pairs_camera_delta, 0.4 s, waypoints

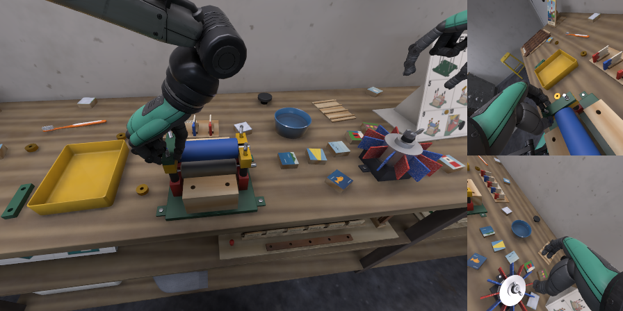R 397 -163 386, -2 70 71, -53 -61 59, 57, tips 15 11 125, 24 82 126, 6 83 126, -10 40 66, -21 40 59. L -127 -2 365, -1 68 74, 100 -5 6, 18, tips 14 -29 124, 23 -62 126, 6 -61 125, -10 -43 56, -22 -41 51. Base. Head -7 36. Camera 395, 2 -70 -71

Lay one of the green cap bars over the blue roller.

R: position x=+0 y=+0 z=+0 grip=+1 thumb thumb_x=+0 thumb_y=-1 thumb_z=+0 middle middle_x=+0 middle_y=+0 middle_z=+0 ring ring_x=+0 ring_y=+0 ring_z=+0 little little_x=+0 little_y=+0 little_z=+0 | L: position x=+0 y=+0 z=+0 grip=+7 thumb thumb_x=+0 thumb_y=+3 thumb_z=+0 index index_x=+0 index_y=-4 index_z=+0 middle middle_x=+0 middle_y=-4 middle_z=+0 ring ring_x=+0 ring_y=+1 ring_z=+0 little little_x=+0 little_y=+0 little_z=+0 | base forward=+0 left=+0 turn_left=+0.0 | head pan=-0.1 tilt=+0.0
